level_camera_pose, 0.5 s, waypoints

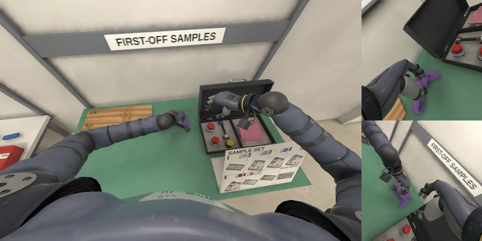R 145 437 327, -19 97 18, -70 -26 66, 39, tips 15 20 124, 24 74 125, 6 74 125, -10 40 66, -21 39 60. L -4 627 388, 5 99 10, -42 11 -90, 24, tips 15 -27 124, 24 -67 125, 6 -67 125, -10 -40 66, -21 -39 60. Base. Head 6 57. Camera 1639, 0 84 54, 100 0 0
R536609332481597518430474566039t500500500i500500500m500500500r500500500l500500500 L499657347505599510458511410024t500500500i500500500m500500500r500500500l500500500 B500500500 E500500

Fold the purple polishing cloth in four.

L509678359501600502476502403025t500501500 E501500
